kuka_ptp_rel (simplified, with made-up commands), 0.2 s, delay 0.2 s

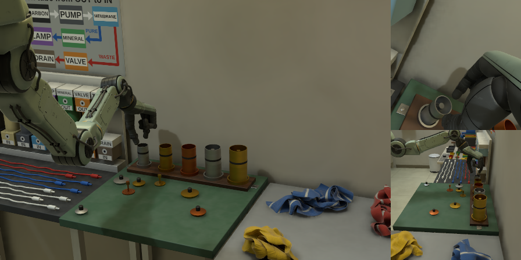R joints -27 37 71 -15 -70 21, 762 305 132, 7 0 -100, 99 10 7, 18, tips 20 29 149, 21 80 150, 8 53 82, -14 51 73. Torso joints 672. Base. Camera -595 -1107 895, 71 61 -36, 64 -77 -4

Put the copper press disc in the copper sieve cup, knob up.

PTP_REL {A1 0.49, A2 -6.06, A3 8.56, A4 1.61, A5 -2.29, A6 -2.61}
GRIP(17.8)
SET_middle({middle_x 0.0, middle_y 0.1, middle_z 1.8})
SET_ring({ring_x 0.2, ring_y -1.2, ring_z 1.4})
